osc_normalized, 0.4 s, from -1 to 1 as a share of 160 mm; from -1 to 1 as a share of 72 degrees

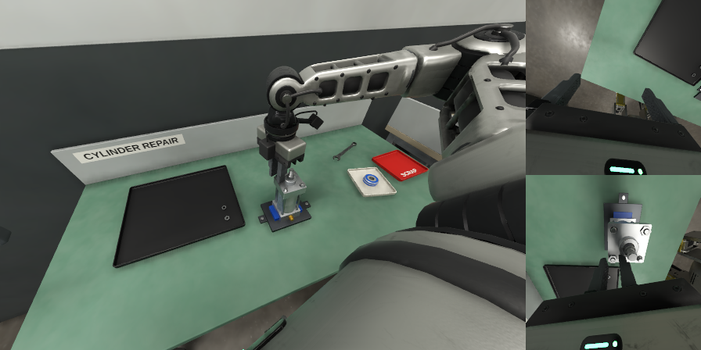R 358 -250 157, 0 0 -100, -100 -4 0, 20. L 395 257 253, 0 0 -100, 0 -100 0, 110. Base. Head -33 45. Camera 108 -44 476, 59 -39 -71, -54 -84 0

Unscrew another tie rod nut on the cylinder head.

[0.009, 0.002, 0.001, 0.000, 0.000, -0.152, 0.63, 0.000, 0.000, 0.000, 0.000, 0.000, 0.000, -1.00, 0.000, 0.000, 0.000, 0.000, 0.000]
